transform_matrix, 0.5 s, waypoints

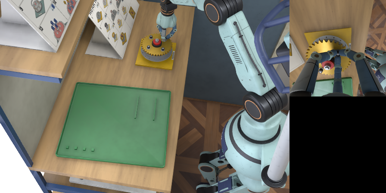R 391 -415 97, 1 0 -100, -81 59 -1, 8, tips 0 -11 146, 11 6 146, -11 6 146. Base. Camera 290 795 1255, 9 -59 -81, -98 -17 1
matrix: -0.588 -0.809 0.005 0.391 -0.809 0.588 -0.003 -0.415 -0.001 -0.006 -1.000 0.097; gripper: 0.008; thumb: 0.000 -0.011 0.146; index: 0.011 0.006 0.146; middle: -0.011 0.006 0.146
base: 0.000 0.000 0.000

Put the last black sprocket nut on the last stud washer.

matrix: -0.418 -0.909 0.006 0.391 -0.909 0.418 -0.002 -0.415 -0.001 -0.006 -1.000 0.099; gripper: 0.012; thumb: 0.000 -0.014 0.147; index: 0.014 0.008 0.146; middle: -0.014 0.008 0.146
